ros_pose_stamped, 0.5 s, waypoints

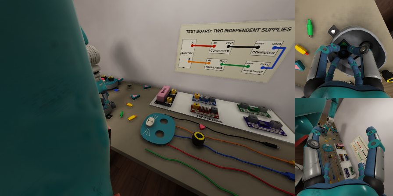R 288 -112 453, 1 98 -18, 99 -4 -11, 126, tips 0 -73 123, 72 0 123, 0 72 123, -72 0 123. L 133 511 40, 0 0 -100, -82 -57 0, 29, tips 0 20 123, 22 0 123, 0 -22 123, -21 0 123. Base. Head 59 31. Camera 122 77 310, 44 73 -52, 86 -52 0
right_pose: {position: {x: 0.2878, y: -0.1116, z: 0.4535}, orientation: {x: -0.577, y: -0.509, z: -0.430, w: 0.473}}
right_gripper: {position: 0.1261}
right_thumb: {thumb_x: 0.0000, thumb_y: -0.0726, thumb_z: 0.1232}
right_index: {index_x: 0.0724, index_y: 0.0000, index_z: 0.1233}
right_middle: {middle_x: 0.0000, middle_y: 0.0724, middle_z: 0.1233}
right_ring: {ring_x: -0.0724, ring_y: 0.0000, ring_z: 0.1233}
left_pose: {position: {x: 0.1327, y: 0.5112, z: 0.0398}, orientation: {x: 0.885, y: -0.466, z: 0.001, w: 0.002}}
left_gripper: {position: 0.0289}
left_thumb: {thumb_x: 0.0000, thumb_y: 0.0202, thumb_z: 0.1234}
left_index: {index_x: 0.0216, index_y: 0.0000, index_z: 0.1230}
left_middle: {middle_x: 0.0000, middle_y: -0.0221, middle_z: 0.1230}
left_ring: {ring_x: -0.0209, ring_y: 0.0000, ring_z: 0.1228}
base: {forward: 0.0000, left: 0.0000, turn_left: 0.000}
head: {pan: 1.026, tilt: 0.546}

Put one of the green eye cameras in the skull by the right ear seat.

right_pose: {position: {x: 0.2882, y: -0.1114, z: 0.4534}, orientation: {x: -0.577, y: -0.509, z: -0.430, w: 0.473}}
left_pose: {position: {x: 0.1330, y: 0.5112, z: 0.0389}, orientation: {x: 0.885, y: -0.466, z: -0.001, w: 0.001}}
left_gripper: {position: 0.0364}
left_thumb: {thumb_x: 0.0000, thumb_y: 0.0239, thumb_z: 0.1235}
left_index: {index_x: 0.0262, index_y: 0.0000, index_z: 0.1230}
left_middle: {middle_x: 0.0000, middle_y: -0.0260, middle_z: 0.1234}
left_ring: {ring_x: -0.0248, ring_y: 0.0000, ring_z: 0.1231}
